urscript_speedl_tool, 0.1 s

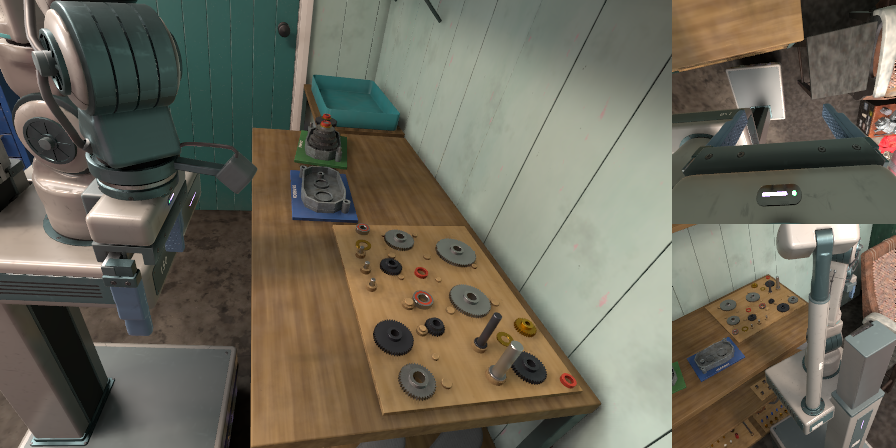R -147 310 284, 0 100 0, 7 0 -100, 110. Base. Camera 1341, 9 59 80, 99 -15 0

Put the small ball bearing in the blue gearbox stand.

speedl(in_tool([0.000, 0.000, 0.000, 0.00, 0.00, 0.00]), a=5)
rq_move(0)
set_base([0.059, 0.001, 0.27])
